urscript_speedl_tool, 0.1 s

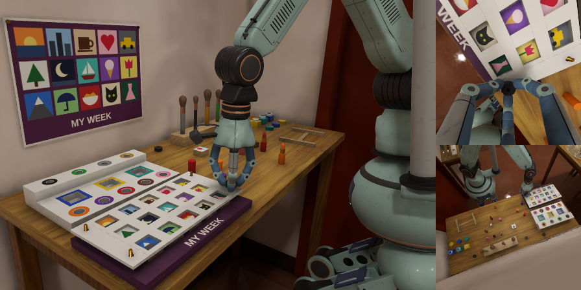R 41 314 658, -1 100 0, 2 0 100, 20, tips 0 -17 147, 16 9 146, -16 9 146. Base. Camera 370, 1 33 94, 100 -4 0

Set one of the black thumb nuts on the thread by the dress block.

speedl(in_tool([0.005, -0.008, 0.001, 0.01, 0.02, 2.24]), a=5)
rq_move(246)
set_thumb([0.000, 0.000, 0.000])
set_index([0.000, 0.000, 0.000])
set_middle([0.000, 0.000, 0.000])
set_base([0.000, 0.000, 0.00])
